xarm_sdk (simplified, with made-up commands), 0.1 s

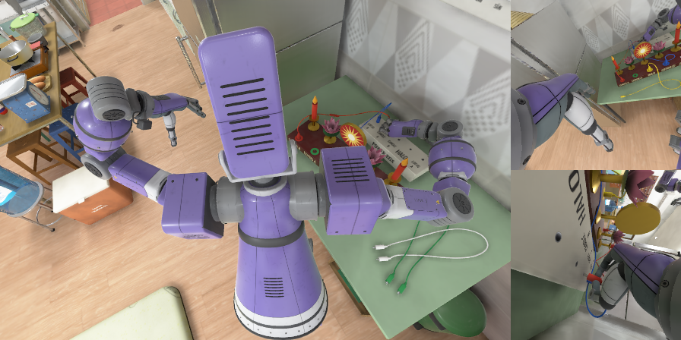R 491 -460 85, 87 13 -47, -14 99 1, 1, tips 18 35 106, 18 57 108, 7 45 63, -10 43 55. L 267 217 429, 0 0 -100, -82 57 0, 96, tips 15 12 123, 21 -106 124, 4 -106 125, -13 -107 122. Base. Camera -176 -69 924, 50 15 -85, 2 -99 -17
right.set_servo_cartesian([490.7, -459.9, 84.8, 178.7, 61.8, -173.2])
right.set_gripper_position(11)
right.move_thumb(17.8, 34.5, 105.7)
right.move_index(18.5, 56.8, 107.5)
right.move_middle(6.6, 44.8, 62.8)
right.move_ring(-10.0, 43.1, 55.5)
left.set_servo_cartesian([267.2, 217.4, 429.3, -179.7, -0.1, -124.8])
left.set_gripper_position(850)
left.move_thumb(15.1, 12.1, 123.1)
left.move_index(21.1, -105.7, 124.2)
left.move_middle(4.0, -106.2, 125.3)
left.move_ring(-12.5, -106.9, 121.5)
base.move(0.0, 0.0, 0.0)

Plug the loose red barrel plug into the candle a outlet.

right.set_servo_cartesian([489.3, -459.8, 80.7, 178.7, 61.6, -173.2])
right.set_gripper_position(0)
right.move_thumb(19.5, 48.0, 98.9)
right.move_index(22.0, 43.3, 99.1)
right.move_middle(6.6, 44.9, 62.8)
right.move_ring(-10.0, 43.1, 55.4)
left.set_servo_cartesian([267.3, 217.3, 429.2, -179.8, -0.1, -124.8])
